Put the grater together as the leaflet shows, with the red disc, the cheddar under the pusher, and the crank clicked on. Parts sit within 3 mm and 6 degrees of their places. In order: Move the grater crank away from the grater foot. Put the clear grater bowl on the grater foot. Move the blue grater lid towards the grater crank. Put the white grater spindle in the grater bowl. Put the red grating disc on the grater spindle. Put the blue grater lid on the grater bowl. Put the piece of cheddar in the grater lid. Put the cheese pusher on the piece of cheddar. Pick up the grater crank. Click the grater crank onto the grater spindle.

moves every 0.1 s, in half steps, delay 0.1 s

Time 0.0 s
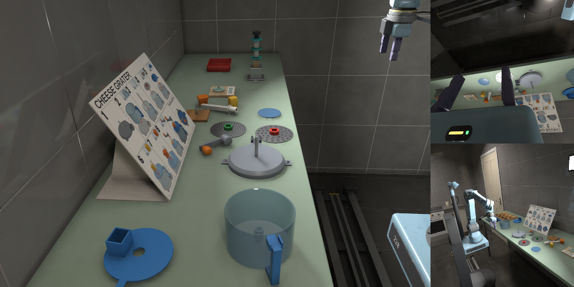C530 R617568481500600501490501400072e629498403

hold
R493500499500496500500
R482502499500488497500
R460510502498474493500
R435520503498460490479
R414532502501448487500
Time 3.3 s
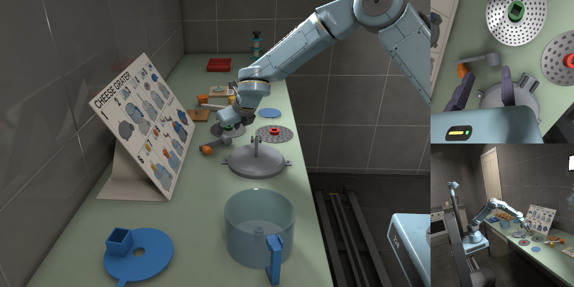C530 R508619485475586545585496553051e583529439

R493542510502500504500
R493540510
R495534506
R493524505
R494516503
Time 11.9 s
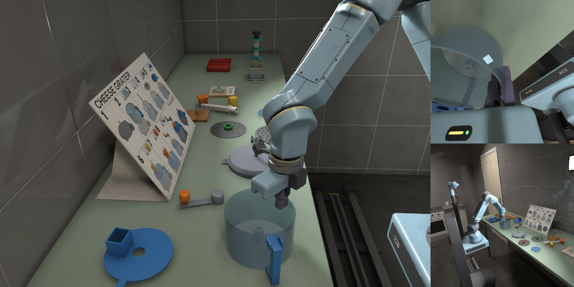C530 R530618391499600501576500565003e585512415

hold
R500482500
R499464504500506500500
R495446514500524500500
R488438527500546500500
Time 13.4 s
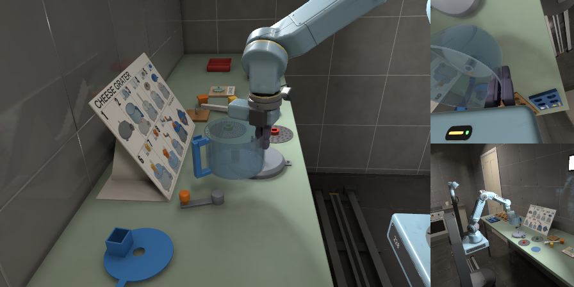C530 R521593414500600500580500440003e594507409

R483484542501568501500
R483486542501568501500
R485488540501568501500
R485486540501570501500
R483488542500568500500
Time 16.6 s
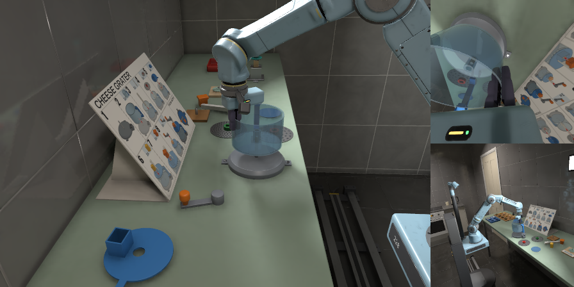C530 R507605450500600500409500458003e574521418

R501534499
R500524500
R500518500
R501510501
hold
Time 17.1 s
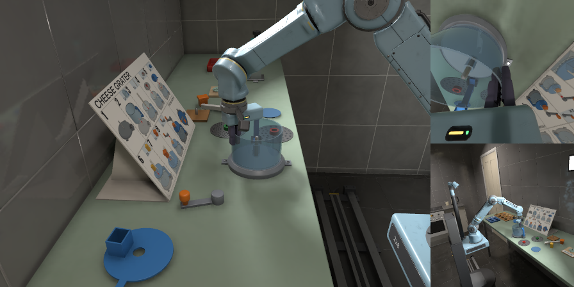C530 R507613450500600500409500458003e572523419

R500502500
hold
R500504500500498500510
R500504500500500500508
hold
hold
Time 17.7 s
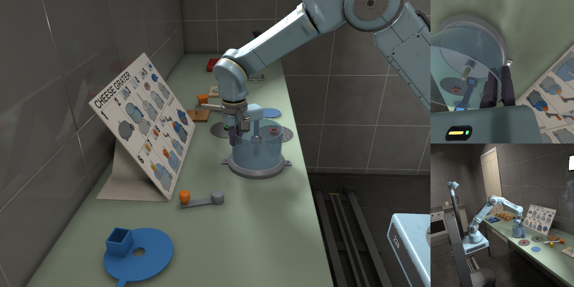C530 R507613450500600500409500458014e572523419

hold
hold
R497488500
R496474499
R497456500
R497444497500498500500
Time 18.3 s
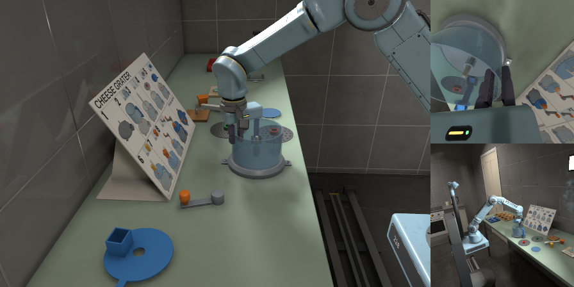C530 R507610450500600500409500458014e573522418

R485450481501492501500
R468464457506486503500
R449482431510478504500
R434492412512472508540
R425500401513468509540e473504459
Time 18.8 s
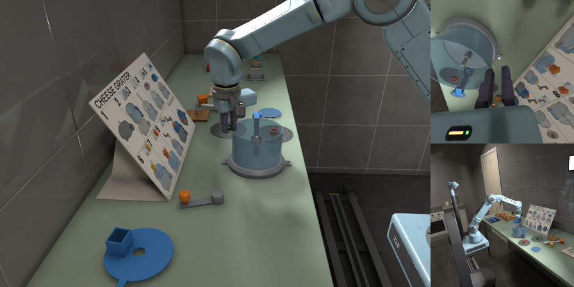C530 R499600439497600505415500447014e571519410

R427506406513468509540
R425510404512468511536
R423512400512468511500
R426514403510468512500
R425518401509468514500
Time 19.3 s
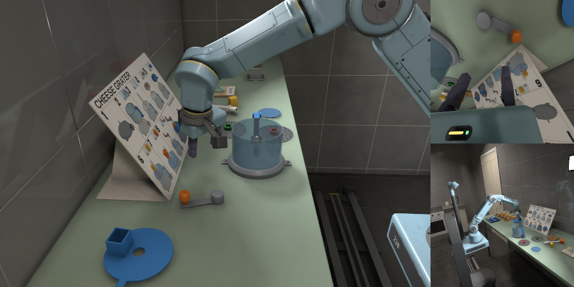C530 R479602412484598514435500424061e561523398

R426518403509470514500
R426518403508470512500
R426520403508468512500
R425524401506468514500
R429524408505472515500
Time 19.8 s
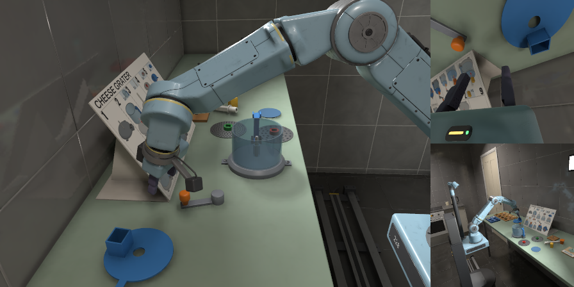C530 R459607385469594514460500408061e550533386

R436524419503474514500
R455520445502482510500e472536483
R472518466502488507500e481526491
R487508488e491512498
R497502497
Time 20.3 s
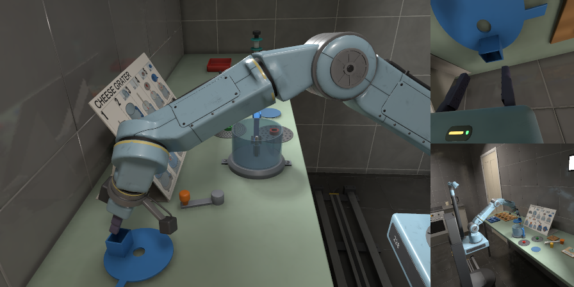C530 R447612369458590510477500403061e544542380

hold
hold
R500500500
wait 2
R497512500
R494526503
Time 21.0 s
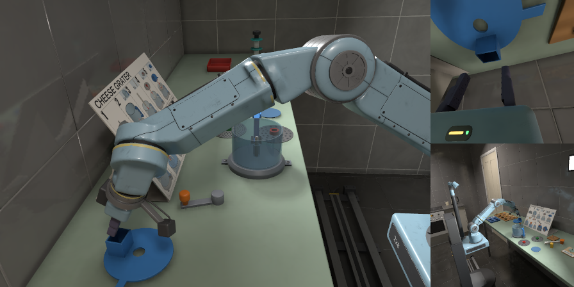C530 R446613369458590510477500403061e543542380

R492538503
R492542503
R490542502
R492536503
R496528504
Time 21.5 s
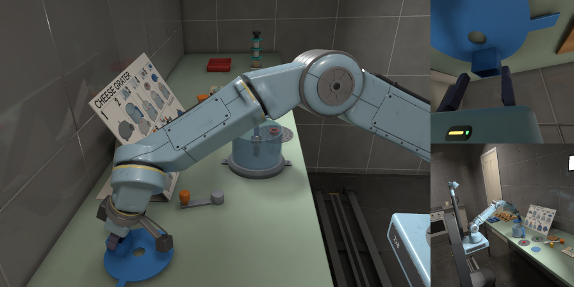C530 R444624369458590510477500403061e539548380

R499516504
R500508503
hold
hold
R500500500500500500475
hold
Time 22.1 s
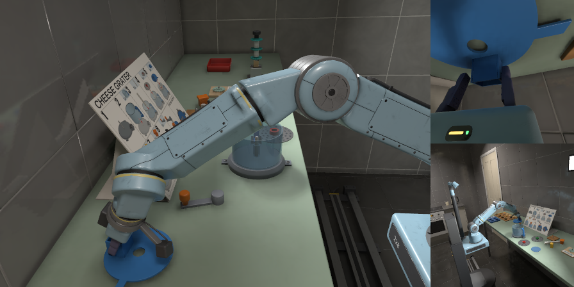C530 R444626370458590510477500403061e539549380

hold
hold
hold
hold
hold
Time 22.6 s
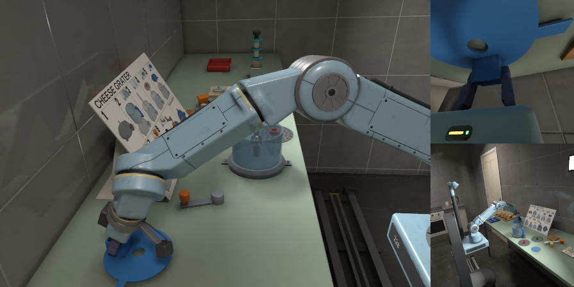C530 R444626370458590510477500403041e539549380

R500500500500500500490
hold
hold
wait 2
R500490500
R506480503500504500500
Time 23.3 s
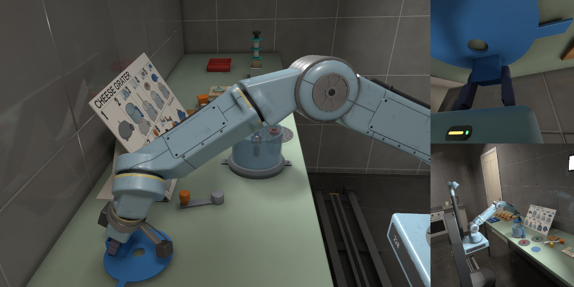C530 R444626370458590510477500403041e539549380

R526478510500516500500
R549482521500530500500
R576486532501546499500
R598488541501560499500
R612490543500566500500
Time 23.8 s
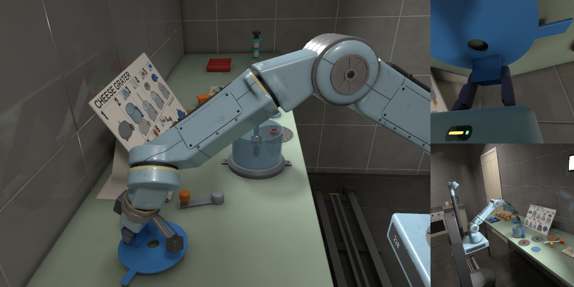C530 R456622375462590521452500413041e548535375

R618494546500570500500e551442471
R620498547500572497500e547452475
R618498546500572497500e541460476
R621500546501572499500e540464480
R621500546501572499500
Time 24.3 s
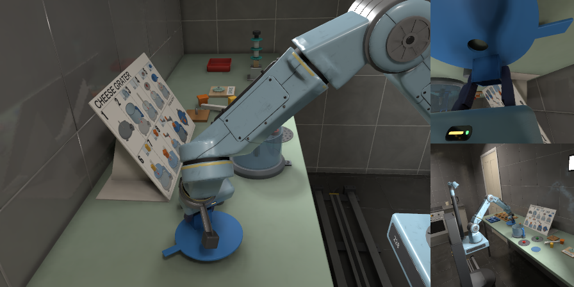C530 R487620388482590539409499460041e561522368

R619504544501570499500
R615506540501568499500
R598508533500558497500
R572510525499544499500
R545514516500528500500
